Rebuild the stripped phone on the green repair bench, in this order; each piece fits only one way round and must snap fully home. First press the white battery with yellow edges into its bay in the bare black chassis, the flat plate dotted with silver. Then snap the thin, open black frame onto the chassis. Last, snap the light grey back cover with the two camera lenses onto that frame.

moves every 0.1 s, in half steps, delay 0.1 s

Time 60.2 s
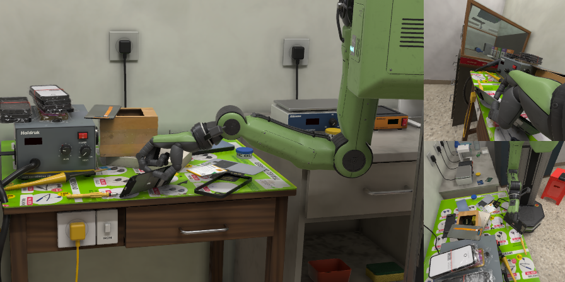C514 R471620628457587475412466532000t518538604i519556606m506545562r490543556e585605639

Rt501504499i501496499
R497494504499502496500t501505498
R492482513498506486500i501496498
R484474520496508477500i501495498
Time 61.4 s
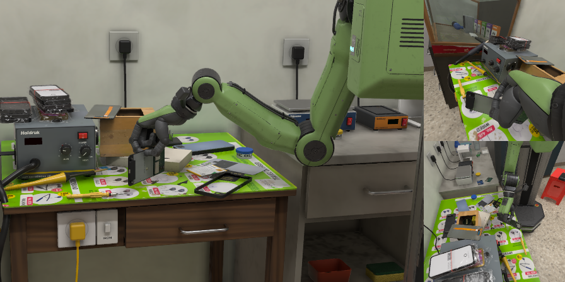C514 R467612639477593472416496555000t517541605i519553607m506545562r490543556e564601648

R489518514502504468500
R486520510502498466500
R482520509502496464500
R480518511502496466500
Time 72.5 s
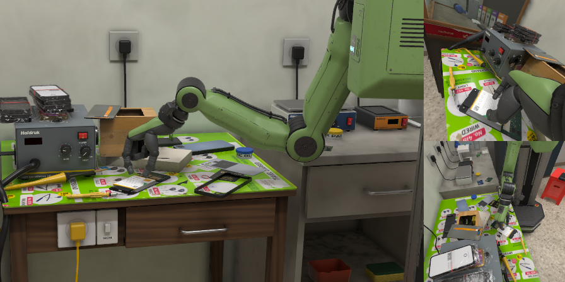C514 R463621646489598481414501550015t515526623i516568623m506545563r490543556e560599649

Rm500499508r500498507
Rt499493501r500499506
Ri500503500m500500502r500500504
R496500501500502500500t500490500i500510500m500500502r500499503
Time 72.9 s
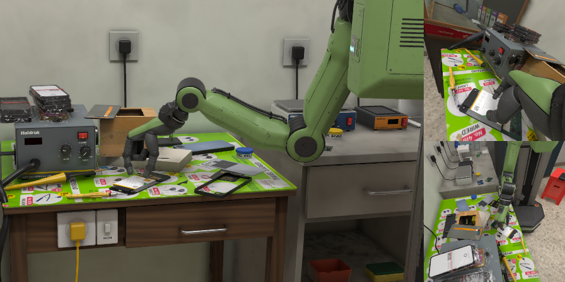C514 R463622646489597481414500550018t515524624i515570625m506543571r490541563e560600650

R489502504498504502500t500490500i500510500m500500502
R489502506m500500502
R495502503
hold
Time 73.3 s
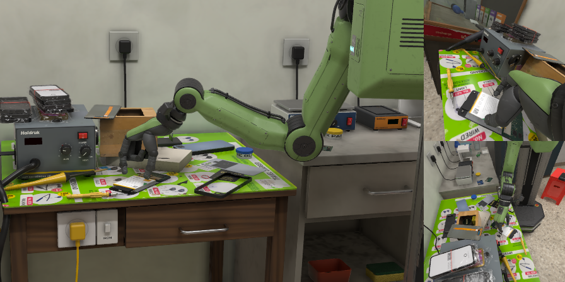C514 R461622647488597480415500552032t515514624i515580625m506543573r490540566e559599650

hold
R502510500
R502518500
R502520500
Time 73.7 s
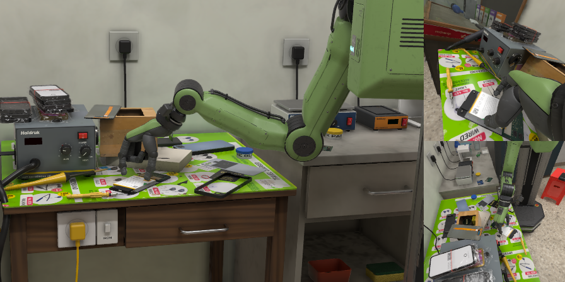C514 R462623647488597480415500552033t515513624i515581625m506543574r490540566e559599650

R500516500
hold
hold
hold
hold
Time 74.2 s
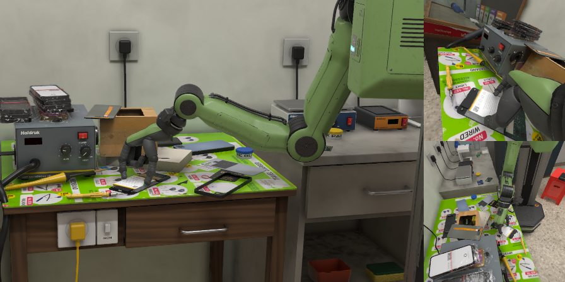C514 R461625647488597480414500552033t515513624i515580625m506543574r490540566e560600650

Rt500506500i500495500
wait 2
Rt500505500i500495500
Ri500495500
Rt500504500i500495500
Rt500504500
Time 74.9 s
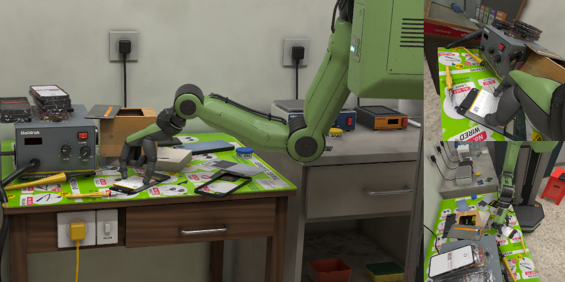C514 R461625647488597480414500552028t515517624i515578626m506543574r490540566e560600650

Rt500505500i500499500
Rt500501500
Rt501506499i501493499m500500499
Rt501511498i502488498m500500497r500500497
Rt501514498i502485498
Rm500500497r500500497
Rm500500497r500500497
Rm500500497r500500497
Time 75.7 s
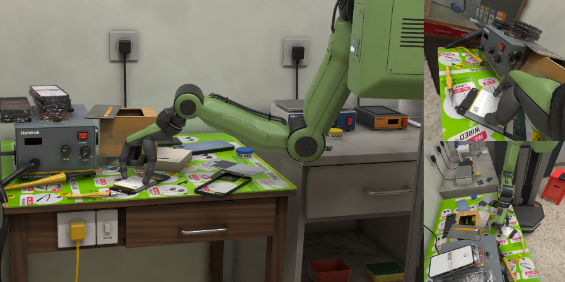C514 R461625647488597480414500552028t515518625i515578625m506543571r490540563e560600650

Rm500500497
Rm500500497r500501497
R502504498
R502500498m500500497r500501497
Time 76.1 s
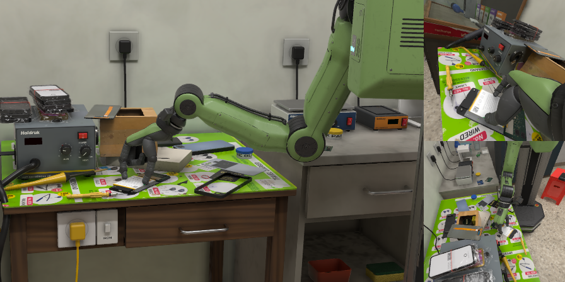C514 R461625647488597480414500552027t515518625i515578626m506543567r490540560e560600650

R505500497500500500500
R507500493
R507502493m500501498r500501499
R503502496500500500500
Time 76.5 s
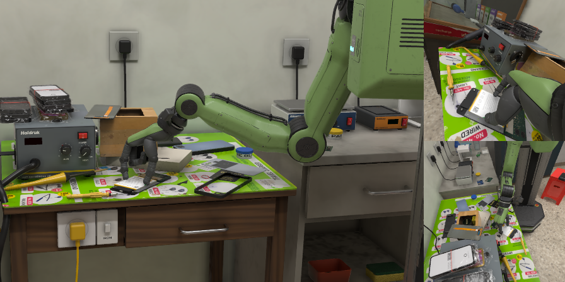C514 R462625646488597479414500552027t515518625i516578626m506543565r490541557e561600650

R500502498
hold
hold
R500498500
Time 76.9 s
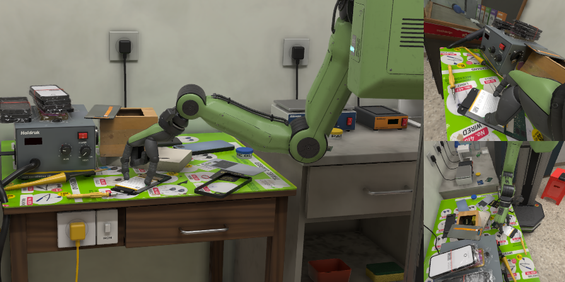C514 R463625646488597479414500551028t515518625i516578626m506544563r490542556e561600649

R500492500
R500492498
R503494496
R505498495500498500500
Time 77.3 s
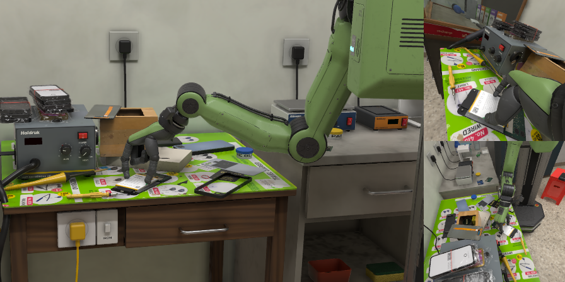C514 R463624646488597479414500551028t515518625i516578626m506544563r490542556e561600649

R505500497
R502506498
R502508500
hold
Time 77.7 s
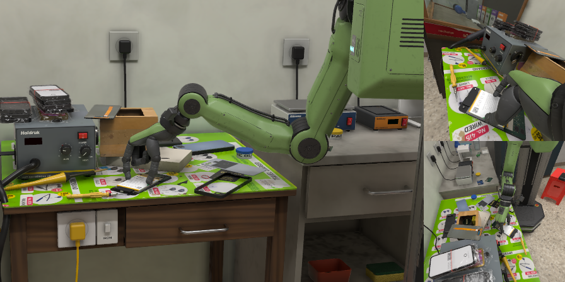C514 R464625645488597479414500551028t515518625i516578626m506544563r490542556e562600649

R500502500
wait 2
R500506500
R502508502
R504512503
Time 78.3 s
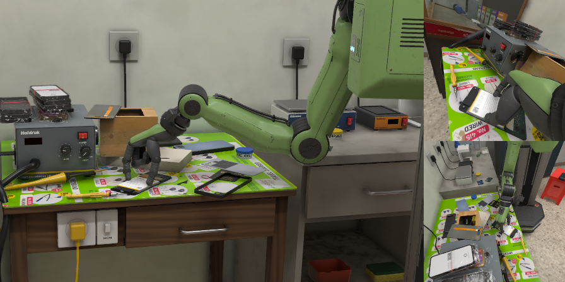C514 R464625645488597479414500551028t515518625i516578626m506544563r490542556e562600649

R504514503
R504516503
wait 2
R503518505
R505522505
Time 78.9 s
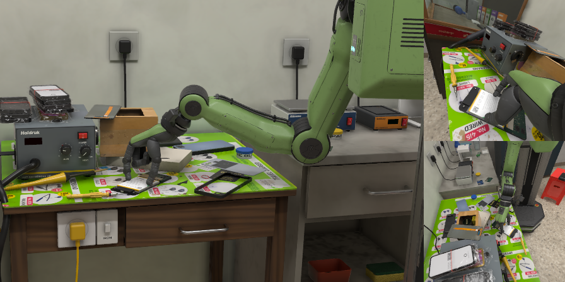C514 R464625645487597479414499551028t516518625i516578626m506544563r490542556e562600649

R507524505
R507528507
R505528507501500496500
hold
hold
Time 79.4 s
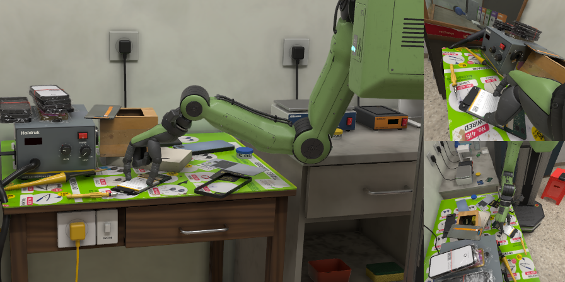C514 R464625645487597479414499551028t516518625i516578626m506544563r490542556e563601649

R505530507
R507534509
R507536509
R507540509
R506542511
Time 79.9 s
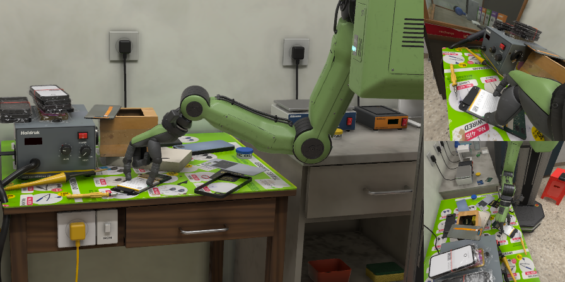C514 R464625645486597479414499551028t517518625i516578626m506544563r490542556e563601649

R506544511
R506546511
R508546512501500494500
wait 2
R504534511
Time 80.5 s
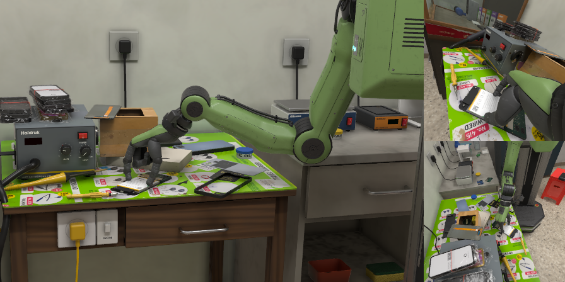C514 R464625645486597479414498550028t517518624i516578626m506544563r490542556e563601649

R501522506
R497510504
R498500502m500501500r500501499
R498498500t499509498i500490498m500500502r500500502
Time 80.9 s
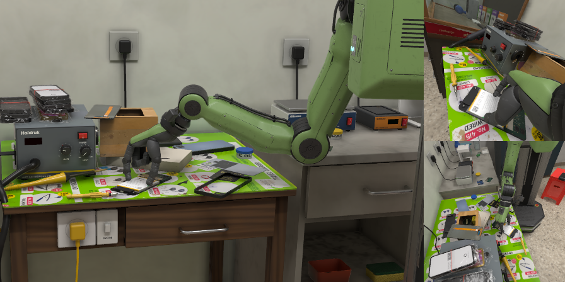C514 R464625645488597479414500550028t517518625i516578626m506544563r490542556e562601649

R498498500500500500500t499502499i499497499m500499507r500499505
Rt499496500i499503500m500499507r500496508
Rt500496500i500504500m500500506r500498507
Rt500495500m500500506r500499505
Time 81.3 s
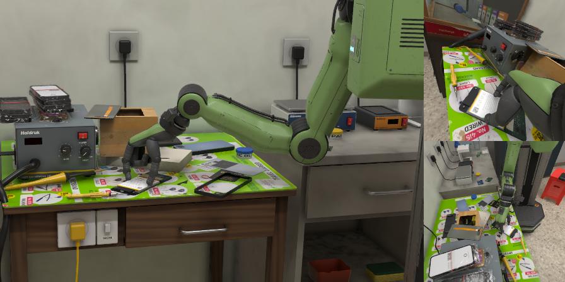C514 R464625645488597479414500550030t515516624i515578625m506544569r490540562e562600649

Rt500498500
hold
Rr500500501
hold
R502498500
R504488501
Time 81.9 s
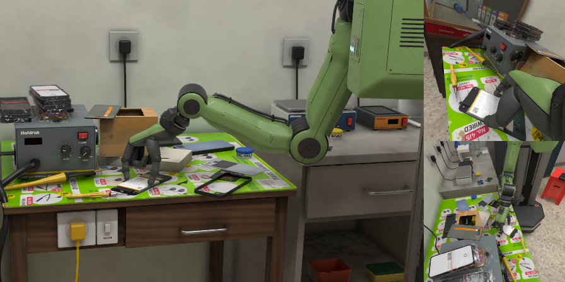C514 R464625645488597479414500550034t515513624i515581625m506543574r490540566e562600649

R506478501500502500500
R511468504
R515464505502502500500
R512478502
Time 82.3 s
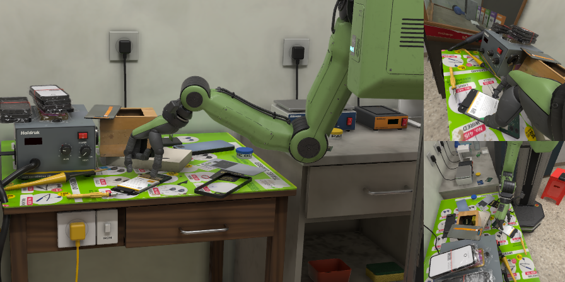C514 R466619646488597480414500551034t515513625i515581625m506543574r490540566e562600650

R504492501
hold
hold
R528498501502500498500t500493500i500506500
R557496502
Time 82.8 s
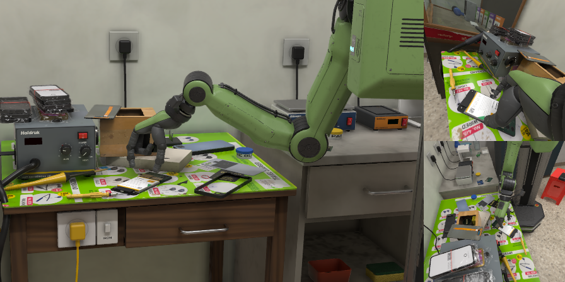C514 R467617646488597481414500552034t515513625i515581625m506543574r490540566e562600651

R577494503504500499500
R584492505505500497500t500498500
R589492503505500495500
R587492503505500497500
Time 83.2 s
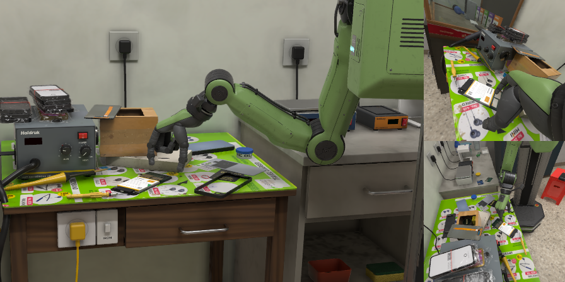C514 R479616647489598483414499552043t515507625i515587625m506543574r490540566e574602654

R587492503505498497500
R589492503505498495500
R587496503505498495500
R581500502505496495500
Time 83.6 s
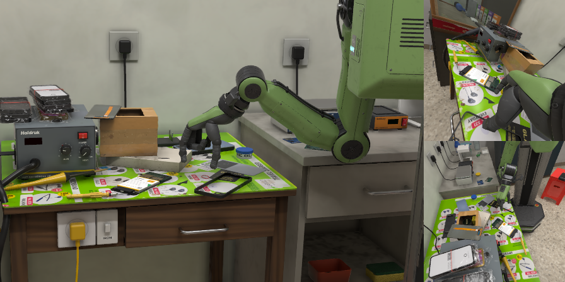C514 R501614648492599487414500551044t515506625i515587625m506543574r490540566e590602660

R559518500502496498500
R533534498498496502500
R513528496
hold
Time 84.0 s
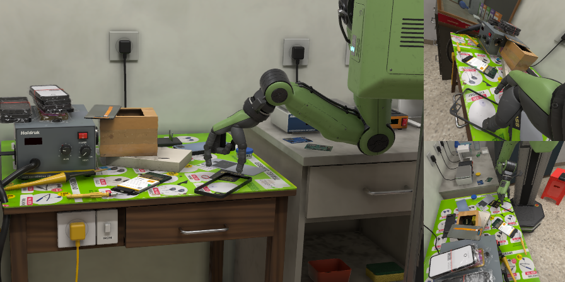C514 R514617649493599488413500548044t515506625i515587625m506543574r490540566e604598665

R500502498
hold
R500504500
R500518500498500502500
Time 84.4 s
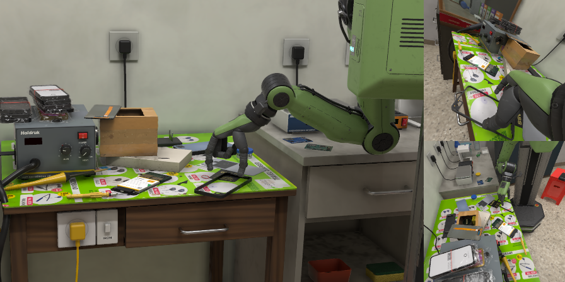C514 R514619649493599487412500548044t515506625i515587625m506543574r490540566e606598665

R502534500495500503500
R502532500
R502522500
R500512500
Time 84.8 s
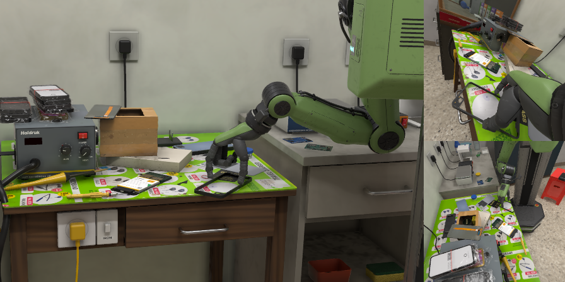C514 R515624649492599485412500548044t515506625i515587625m506543574r490540566e609597665

R500504500500500500500
hold
R500504500
hold
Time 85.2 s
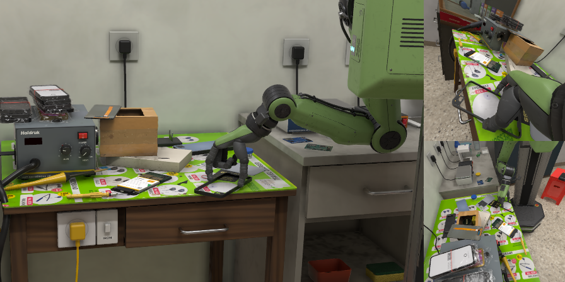C514 R515625649491598485412500548044t515506625i515587625m506543574r490540566e610596665

hold
Rt500502500i500497501
Rt500499500i500494500
hold
hold
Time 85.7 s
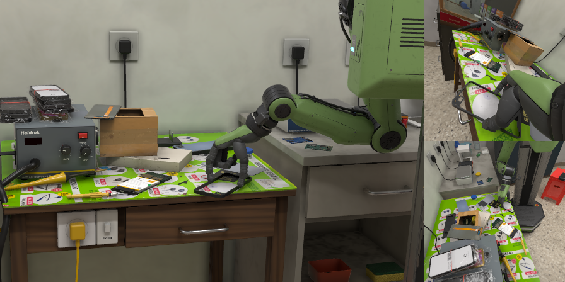C514 R514625649491598485412499548043t515506625i515586626m506543574r490540566e610596665

Rt500507500m500500499r500500499
Rt500510500i500494500m500500497r500500497
Rt500511500i500493500
Rt500511500i500491500m500500497r500500497
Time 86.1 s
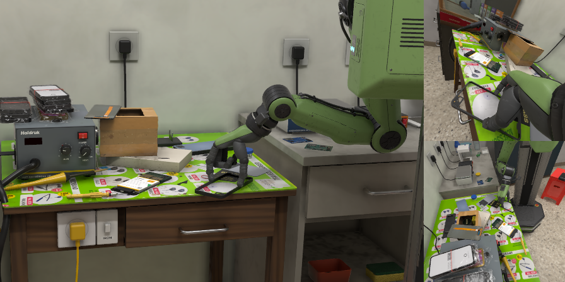C514 R515625649491598485412499548040t515508625i515583625m506544573r490540564e610596665

Rt500511499i501489499m500500497r500500497
Rt500511499i501488499m500500497
Rt500512499i501487499m500500497r500500497
Rm500500497r500500497
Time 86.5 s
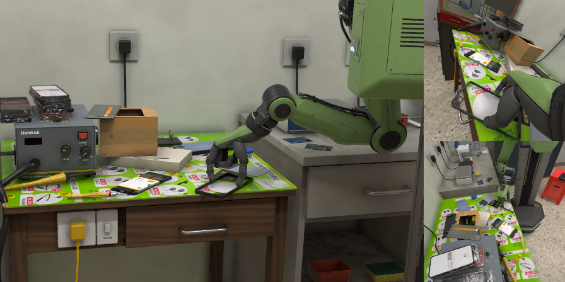C514 R514625649491598484412500548037t516511624i515583625m506544569r490540561e610597665

R500502500m500500497
R500498500m500500497r500501498
R500494500
R500490498500502500500m500501497r500501498
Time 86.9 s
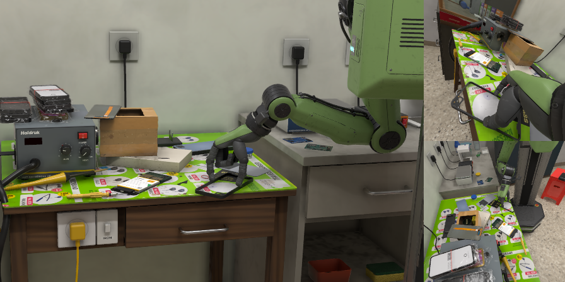C514 R515625649491598485412500548037t515510625i515582625m506544565r490541558e610597665

R490480498500504500500
R476472500500506500500
R456476498500506500500r500502499
R435484499500504500500
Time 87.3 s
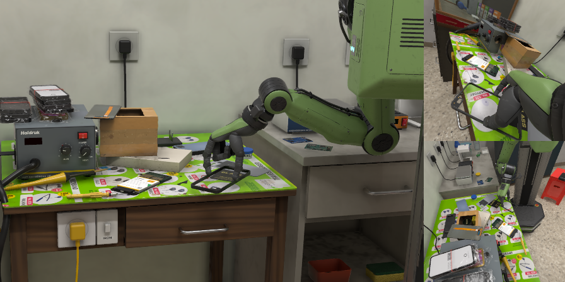C514 R511620649491598485414500551038t515510625i515582625m506545563r490541556e606598664

R423492499
R419496500500502502500
R418498502
R418498502
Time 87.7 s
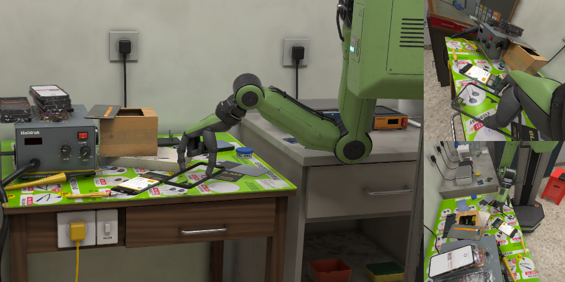C514 R494619648490598484415500552038t515510625i515582625m506545563r490543556e589602659

R421500500500498500500
R423500499
R425500499500498500500
R427500501502496500500
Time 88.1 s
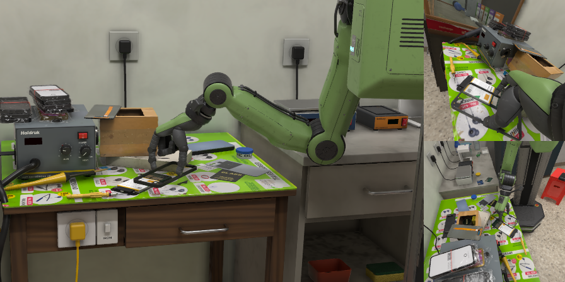C514 R477619648491598484414501551038t515510625i515582625m506545563r490543556e572602654

R439506502
R457514501500498502500
R480512501
R494506501
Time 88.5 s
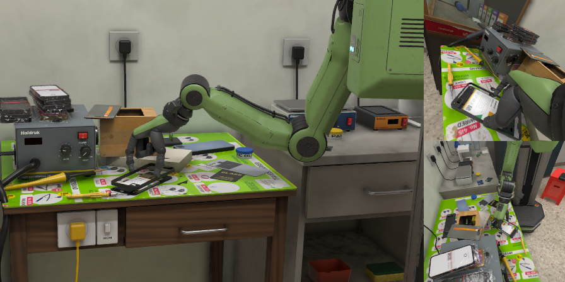C514 R466620648491598484413500549038t515510625i515582625m506545563r490543556e561600651

hold
hold
R500506500
R500514502
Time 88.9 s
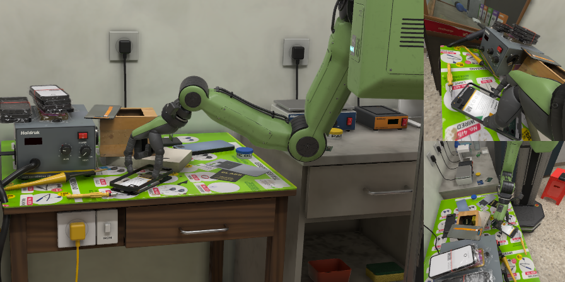C514 R465621648491598484413500549038t515510625i515582625m506545563r490543556e561600651

R500516500
R500512500500500500500
R500510500
R500510500
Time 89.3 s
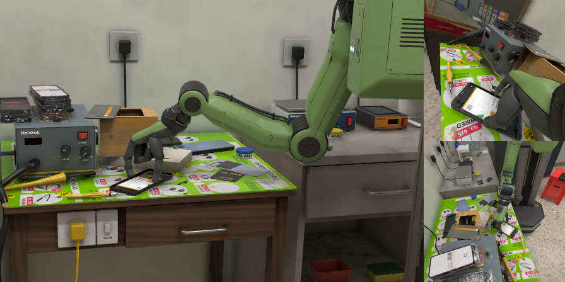C514 R465624648491598483413500549038t515510625i515582625m506545563r490543556e562600651

hold
hold
hold
R500502500t500516498i501484498
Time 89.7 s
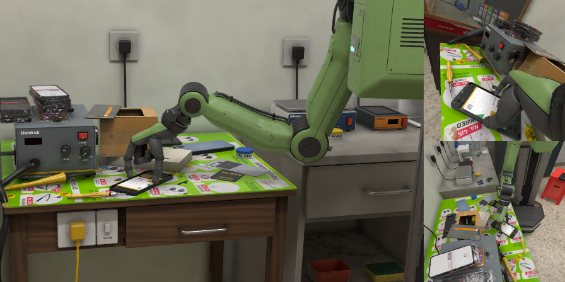C514 R465625648491598483413500549038t515510625i515582625m506545563r490543556e562600651

R500498500
R500496500t501510500i501491500m500500502r500499502
R500494500t500496501i500504501m500499507r500499505
Rt500487500i500514500m500499507r500496508
R500494500t500485499i500516499m500500506r500498507
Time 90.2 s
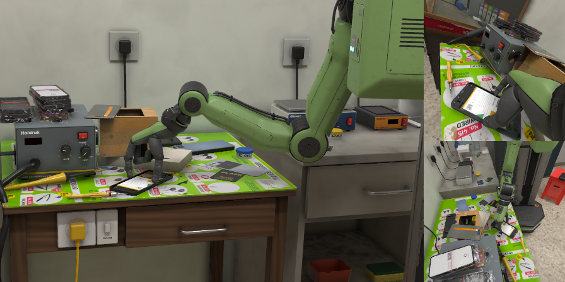C514 R465624648491598483413500549038t515510625i515583626m507544567r490542559e562600651

Rt500489499i500511499m500500506r500499505
Rr500500503
Rr500500502
hold
